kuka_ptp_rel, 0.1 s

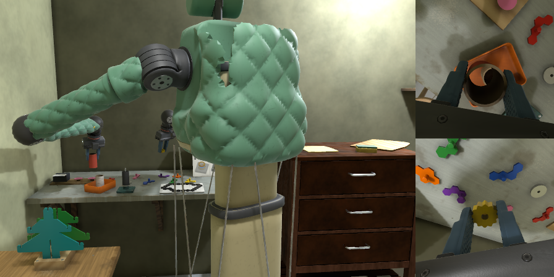R joints 80 38 -102 107 -121 67 -120, 767 -86 204, 30 7 -95, -30 95 -3, 30. L joints 53 48 -65 98 -131 74 48, 857 297 186, 38 1 -93, 1 -100 0, 43. Torso joints 882. Base. Camera -979 719 553, 83 -54 -15, -54 -84 0

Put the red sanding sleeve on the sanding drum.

R: GRIP(22.0)
L: PTP_REL {A1 -0.22, A2 -0.20, A3 -0.31, A4 2.37, A5 -0.78, A6 0.77, A7 0.74}
L: GRIP(40.8)
